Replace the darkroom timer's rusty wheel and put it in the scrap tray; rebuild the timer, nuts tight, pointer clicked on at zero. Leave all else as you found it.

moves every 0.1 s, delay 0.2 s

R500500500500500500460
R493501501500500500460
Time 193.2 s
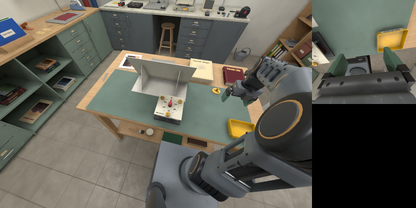C556 R601606326500600500597501475094e556533258

R483503503500500500460
R469504506
R456506508500500500460
R449508508500500500460
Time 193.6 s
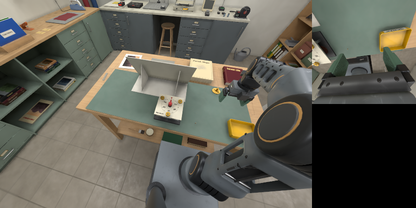C555 R593607328500600500597500474083e554532257

R448508508500500500464
R448508509
R448508509
R447509510
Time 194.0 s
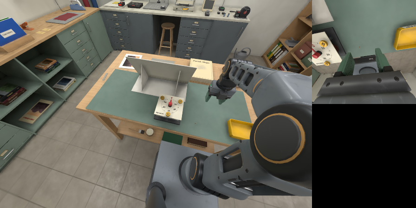C555 R572611331501600500597499474047e551532254

R447509509
R448510509
R448510509
R449510510
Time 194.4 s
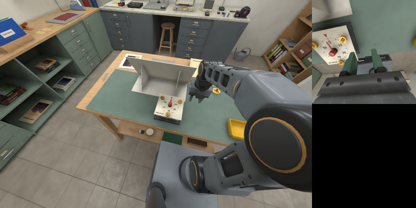C555 R549614335501600500597499474038e550532257

R451510509
R458510507501501501500
R468510506
R482510504
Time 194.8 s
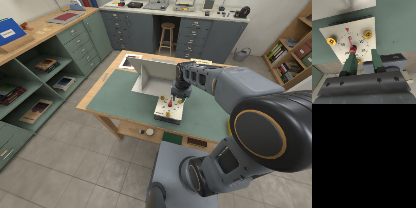C556 R529619338501600500596499474038e546533263

R493512502
R499510500
hold
hold
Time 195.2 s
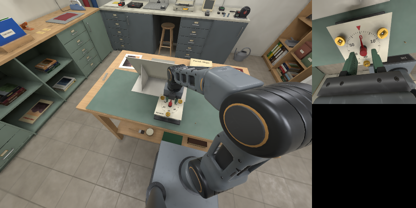C556 R524623339500600500596500473038e545534267

hold
R499502499
R498505498500499500500
R498511497
R498517497
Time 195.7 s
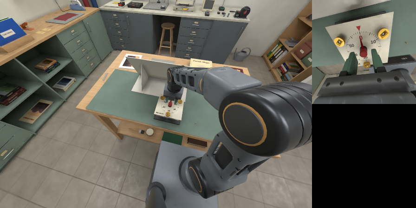C556 R524624339500600500597500474038e544534267

R498516498
R499511499
R500505500
hold
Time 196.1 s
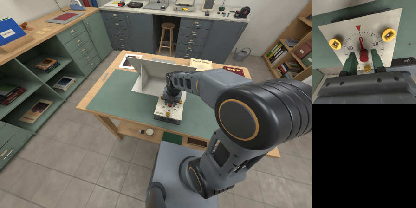C556 R523630338500600500597500474038e544535269

hold
R500500500500500500475
hold
hold
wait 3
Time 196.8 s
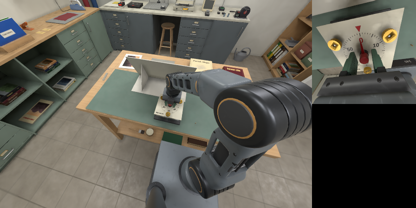C556 R523631338500600500597500474035e544535270

hold
hold
R500500500500500500492
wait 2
R501489500
R502478499
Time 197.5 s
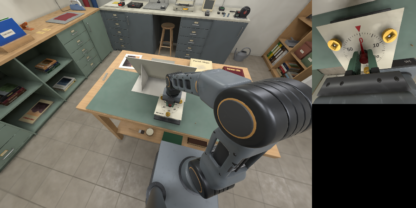C556 R523631338500600500597500474021e543535270

R507471498
R515473497
R527486495
R537502492
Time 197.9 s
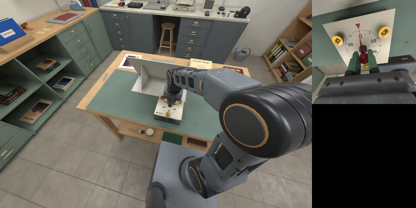C555 R524623337500600501597500474021e545534265

R542517491
R542526491
R540532492
R538536492500499499500
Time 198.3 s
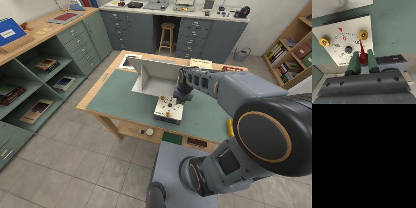C555 R541624334499600500597501474021e549533261

R536538492
R533538493
R527535494500500500500
R519530496
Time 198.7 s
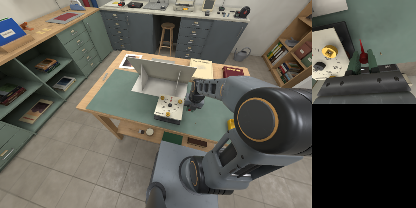C555 R556639331500600500597500475021e552534268

R510522498
R503514499
R500507500
hold
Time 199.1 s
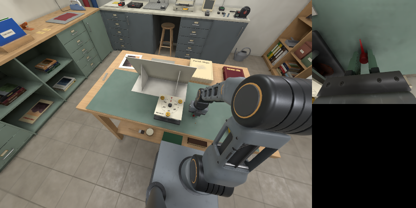C556 R563651330500600500597500475021e554537275

hold
R500500500
hold
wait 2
R500500500500500500515
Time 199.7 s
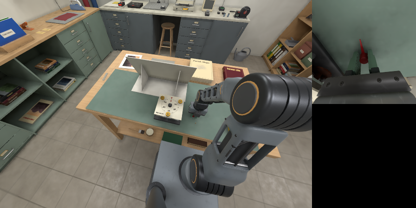C556 R563651330500600500597500475021e554537276

hold
hold
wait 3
R500496500
R500485500500502500500
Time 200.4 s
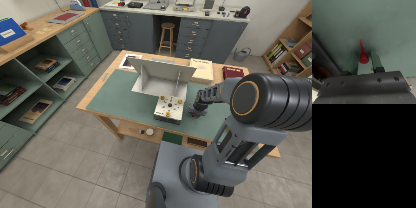C556 R563651330500600500597500475036e554537276

R497472502500508500500
R489460505500522500500
R479457509500536500500
R469463514500545500500
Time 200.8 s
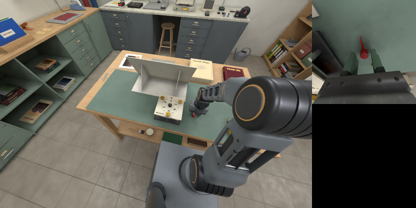C555 R562643330500600500594500467036e552534268

R462473517500549500500
R460482518500550500500
R459488518500550501500
R459493518500550501500
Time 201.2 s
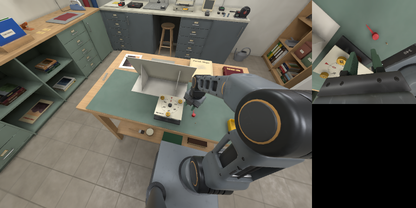C556 R549629336501600500554500416036e549533265

R457496519500551501500
R455499520500550501500
R453501520501547500500
R455504519501540500500
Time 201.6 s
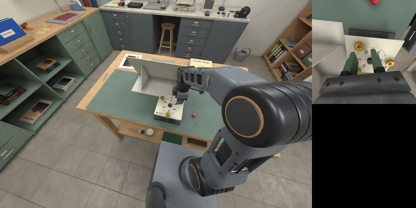C555 R531625344500600500482500402036e545535272

R462507516501531501500
R476509511500519501500
R488509506500509501500
R496505502
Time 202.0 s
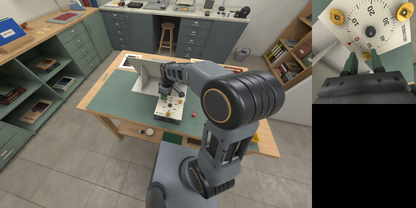C556 R514627351500600500435500424036e539539280

hold
R500500500500500500500
hold
hold
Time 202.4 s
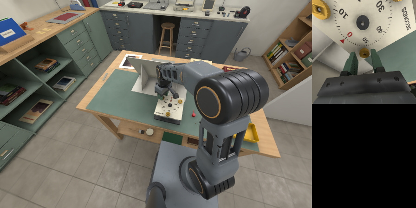C555 R512629352500600500432500427036e538540281

hold
R500505499
R499510499
R499511499
R500509500501500500484
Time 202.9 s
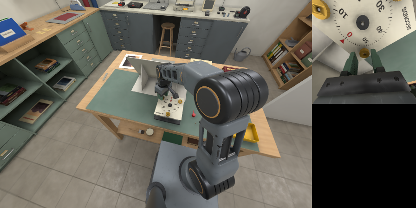C555 R512631351500600500431500427036e538540282

R501506500
R500502500500500500500
R500500500
hold
